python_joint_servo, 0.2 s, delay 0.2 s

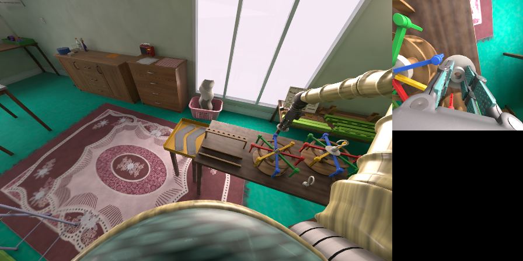R joints 125 52 4 74 -43 -48 -43, 727 -741 203, 3 -1 -100, 51 -86 2, 27. Torso joints 776. Base. Head -8 46. Camera 130 -12 871, 69 -9 -72, -14 -99 0
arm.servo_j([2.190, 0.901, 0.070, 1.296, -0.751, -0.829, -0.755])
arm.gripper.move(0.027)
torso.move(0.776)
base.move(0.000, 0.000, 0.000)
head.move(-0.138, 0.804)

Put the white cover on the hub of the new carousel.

arm.servo_j([2.430, 0.919, -0.106, 1.619, -0.907, -0.732, -0.750])
arm.gripper.move(0.000)
torso.move(0.777)
head.move(-0.135, 0.805)
